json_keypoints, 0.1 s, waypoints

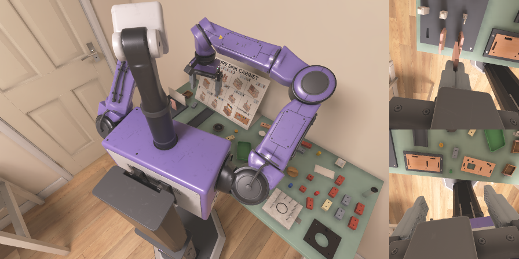R 357 24 381, 0 0 -100, 0 -100 0, 94. L 409 376 183, 0 1 -100, -28 -96 -1, 5. Base. Camera -178 -234 865, 54 32 -78, 46 -89 -5
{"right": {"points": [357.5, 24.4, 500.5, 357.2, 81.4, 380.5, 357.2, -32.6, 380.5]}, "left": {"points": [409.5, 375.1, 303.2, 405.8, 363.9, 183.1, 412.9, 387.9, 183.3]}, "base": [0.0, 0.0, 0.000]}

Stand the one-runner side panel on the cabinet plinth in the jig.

{"right": {"points": [358.1, 23.2, 500.2, 357.9, 80.3, 380.3, 357.8, -33.7, 380.2]}, "left": {"points": [382.3, 280.5, 276.7, 378.8, 270.7, 156.7, 384.6, 290.3, 156.6]}}
